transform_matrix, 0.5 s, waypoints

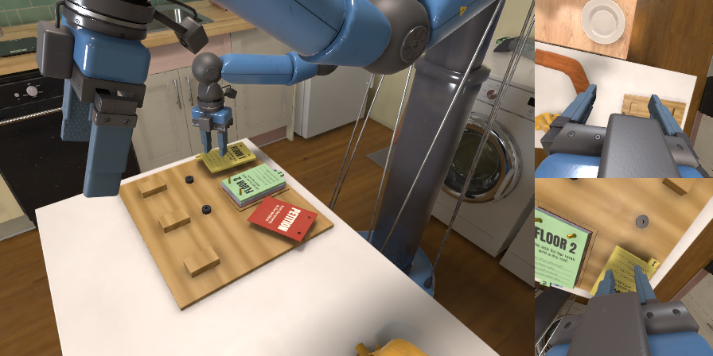R 452 -275 80, 3 2 -100, 59 -81 0, 37. L 773 136 418, 38 -5 -92, -1 -100 5, 94. Base. Camera 789 473 612, -44 -65 -62, -82 57 -1
right matrix: 0.810 0.586 0.029 0.452 0.586 -0.810 0.023 -0.275 0.037 -0.002 -0.999 0.080; gripper: 0.037
left matrix: 0.923 -0.012 0.383 0.773 0.007 -0.999 -0.049 0.136 0.384 0.048 -0.922 0.418; gripper: 0.094
base: 0.000 0.000 0.000

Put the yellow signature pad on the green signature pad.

right matrix: 0.998 -0.067 0.002 0.491 -0.067 -0.998 0.001 -0.326 0.002 -0.001 -1.000 0.068
left matrix: 0.924 -0.012 0.383 0.773 0.007 -0.999 -0.049 0.136 0.383 0.048 -0.922 0.418
